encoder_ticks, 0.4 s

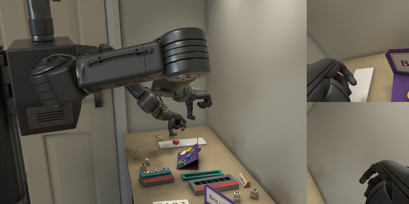R joints 108 38 -121 129 22 -59 101, 507 -51 1052, 35 13 -93, 87 31 37, 40, tips 13 3 97, 13 76 98, 5 37 62, -9 34 56, -18 33 50. L joints 80 49 -117 111 18 -66 125, 531 213 877, 22 -13 -97, -87 -48 -13, 20, tips 14 -17 90, 14 -63 91, 5 -36 62, -8 -34 55, -18 -33 50. Torso joints 774. Base. Camera 59 -1019 1408, 27 92 -28, 95 -30 -4
3277,2485,673,3514,2300,1378,3197,40,13,3,97,13,76,98,5,37,62,-9,34,56,-18,33,50,2958,2604,722,3311,2254,1294,3474,20,14,-17,90,14,-63,91,5,-36,62,-8,-34,55,-18,-33,50,774,0,0,2048

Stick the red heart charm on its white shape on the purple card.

3276,2485,673,3515,2298,1376,3198,40,12,3,98,13,76,99,5,37,62,-9,33,56,-18,33,50,2989,2487,681,3107,2582,1175,3537,20,14,-17,90,14,-63,91,5,-36,62,-8,-34,56,-18,-33,50,775,0,0,2048
